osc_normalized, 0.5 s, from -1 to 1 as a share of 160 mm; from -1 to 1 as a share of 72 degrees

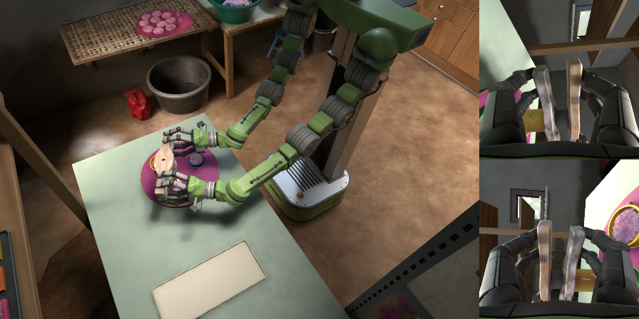R 781 -18 166, 91 -41 -1, -5 -8 -100, 58, tips 19 -34 146, 18 40 147, -18 37 146, -18 -37 146. L 874 153 166, 83 -55 -1, -5 -10 99, 58, tips 20 34 146, 18 -40 146, -18 -36 146, -18 38 146. Base. Camera 921 764 1071, -30 -52 -80, -87 49 0

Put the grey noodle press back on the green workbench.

[0.051, 0.091, -0.010, -0.125, 0.065, 0.003, 0.31, -0.002, -0.007, 0.001, 0.000, 0.000, 0.000, 0.000, 0.000, 0.000, 0.000, 0.007, -0.004, 0.008, 0.013, -0.013, 0.122, -0.066, -0.004, 0.31, 0.000, 0.000, 0.000, 0.000, 0.000, 0.000, 0.000, 0.000, 0.000, 0.000, -0.002, -0.007, 0.000, 0.000, 0.000]
